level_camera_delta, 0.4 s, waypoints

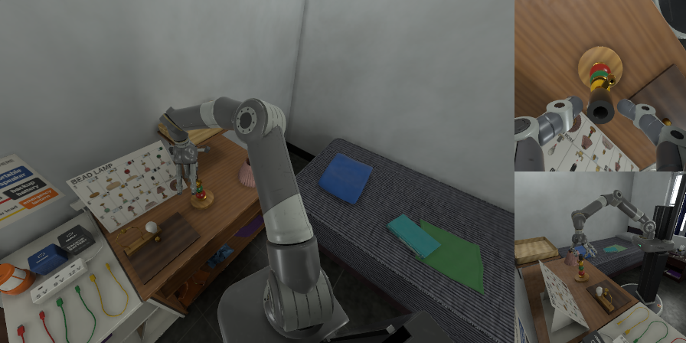R -301 662 615, 0 100 0, 2 0 -100, 43, tips 0 -34 176, 30 124 157, 0 32 178, -30 124 158. Base. Camera 1650, 0 73 69, 100 0 0

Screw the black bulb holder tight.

R501500500500501500481t500511500i500500500m500489500r500501499 B500500500
